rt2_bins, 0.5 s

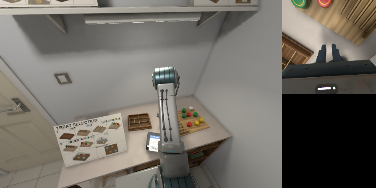R 486 -181 79, 0 -1 -100, -78 -63 0, 15. Base. Head -14 40. Camera 7 130 855, 74 -19 -64, -24 -97 0

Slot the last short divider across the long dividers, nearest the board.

0 79 50 130 127 128 35 219 128 128 128 128 128
